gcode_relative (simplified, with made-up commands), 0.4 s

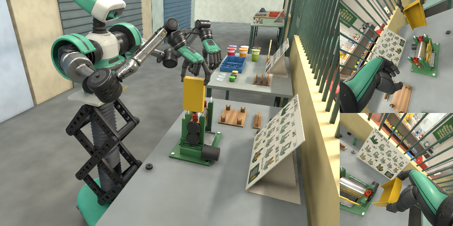R 531 -110 372, 0 -7 -100, 100 -3 0, 78, tips 15 1 125, 23 94 125, 7 95 125, -10 42 56, -22 42 51. L 506 222 334, 0 1 -100, -71 70 0, 24, tips 15 -27 125, 21 -67 125, 4 -66 125, -13 -66 122, -27 -69 109. Base. Camera 809 -1043 706, -34 83 -44, 93 38 -1

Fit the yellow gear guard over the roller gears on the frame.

T1 G91 G1 X0.4 Y1.8 Z-63.0 A-0.4 B-0.3 C0.4 S63.5
T2 G91 G1 X0.0 Y0.0 Z0.0 A0.0 B0.0 C0.0 S24.2
